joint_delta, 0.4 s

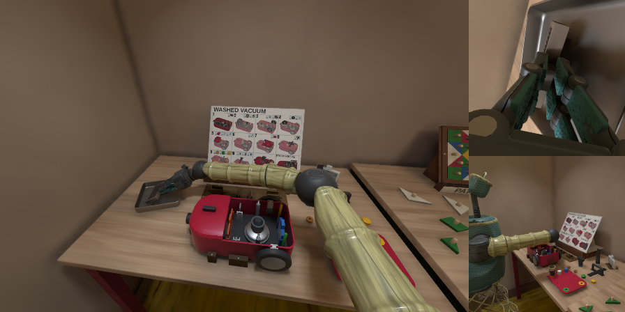R joints 89 -12 75 70 -32 -30 25, 612 566 55, -28 82 -50, 17 -47 -87, 11. Torso joints 593. Base. Camera 135 29 629, 81 28 -52, 33 -94 0

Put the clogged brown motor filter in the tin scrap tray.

R499500500499500499499515 B500500500
